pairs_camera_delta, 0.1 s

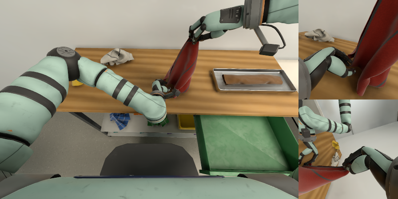R 137 -177 345, -25 2 97, -96 -12 -24, 0, tips 11 39 102, 19 40 103, 3 45 105. L 82 -64 546, 65 -10 76, 57 73 -39, 18, tips 13 -24 104, 18 -55 105, 4 -54 106. Base. Head 0 55. Camera 1355, 0 -47 -88

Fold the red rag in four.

R: position x=+0 y=+0 z=+0 thumb thumb_x=+4 thumb_y=+13 thumb_z=-6 index index_x=-2 index_y=-8 index_z=-4 middle middle_x=+1 middle_y=-7 middle_z=-4 | L: position x=+3 y=-1 z=+5 rotation rx=+0.1 ry=+0.1 rz=+0.0 grip=+1 thumb thumb_x=+0 thumb_y=+0 thumb_z=+0 index index_x=+0 index_y=+0 index_z=+0 middle middle_x=+0 middle_y=+0 middle_z=+0
